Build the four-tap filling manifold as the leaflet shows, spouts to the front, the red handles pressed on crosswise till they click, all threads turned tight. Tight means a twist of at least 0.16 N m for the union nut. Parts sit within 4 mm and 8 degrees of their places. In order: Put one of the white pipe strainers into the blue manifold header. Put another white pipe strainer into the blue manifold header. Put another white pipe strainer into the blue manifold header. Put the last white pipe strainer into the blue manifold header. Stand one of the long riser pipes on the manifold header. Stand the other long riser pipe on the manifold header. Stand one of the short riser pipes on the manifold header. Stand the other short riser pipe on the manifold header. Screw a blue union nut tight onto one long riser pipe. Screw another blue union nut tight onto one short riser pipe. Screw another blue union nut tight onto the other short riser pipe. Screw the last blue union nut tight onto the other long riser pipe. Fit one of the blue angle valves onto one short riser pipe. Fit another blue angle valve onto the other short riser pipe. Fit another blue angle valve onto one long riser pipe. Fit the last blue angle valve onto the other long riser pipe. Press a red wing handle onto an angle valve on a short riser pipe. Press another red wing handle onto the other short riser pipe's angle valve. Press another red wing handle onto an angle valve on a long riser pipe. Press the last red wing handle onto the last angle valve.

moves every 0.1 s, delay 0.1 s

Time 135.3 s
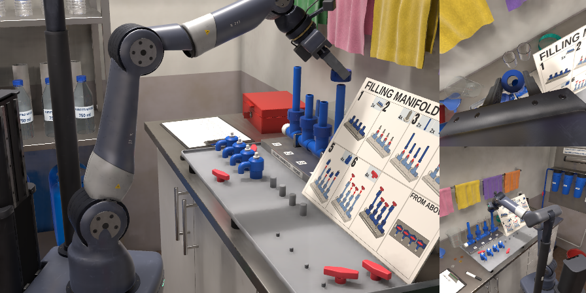C518 R573572593571571503504500400045e457551556

hold
hold
R500507499
R500514499
R499515499
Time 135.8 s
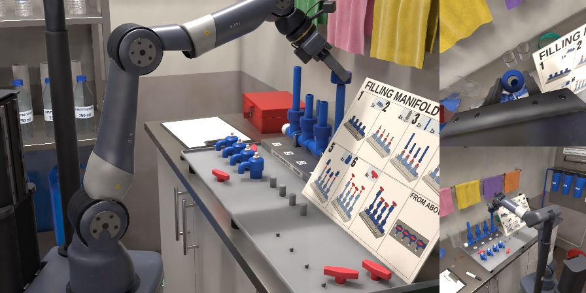C518 R573575593571571503504500400045e457551556

R499512499
R499511499
R499510499
R499506499
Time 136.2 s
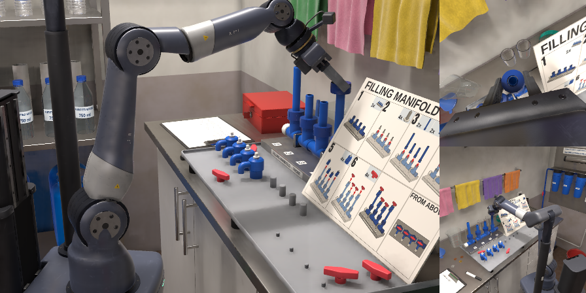C518 R573580593571571503504500400045e456551555

hold
hold
R499515499
R499531499
